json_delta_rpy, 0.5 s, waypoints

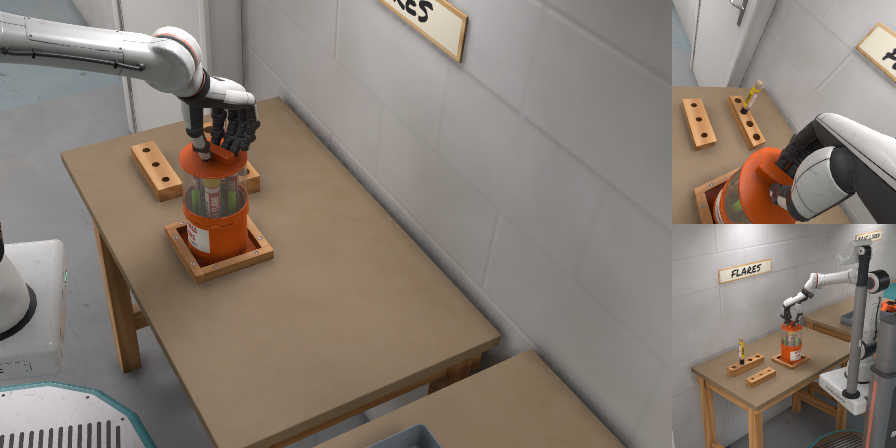R 488 183 254, -1 0 -100, 63 78 -1, 18, tips 22 48 176, 29 88 178, 5 86 178, -17 83 173, -39 85 155. Camera 409 -1142 1192, 18 74 -65, 98 -20 5

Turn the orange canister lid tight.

{"arm": {"position": {"x": -0.6, "y": 0.1, "z": 0.4}, "rotation": {"roll": -0.3, "pitch": -0.8, "yaw": -27.0}, "grip": 0.02, "thumb": {"thumb_x": 2.7, "thumb_y": 27.4, "thumb_z": -10.4}, "index": {"index_x": -0.4, "index_y": -15.9, "index_z": -4.8}, "middle": {"middle_x": 1.3, "middle_y": -8.2, "middle_z": -3.7}, "ring": {"ring_x": 0.0, "ring_y": -3.2, "ring_z": -0.8}, "little": {"little_x": 0.0, "little_y": 0.1, "little_z": 0.0}}}
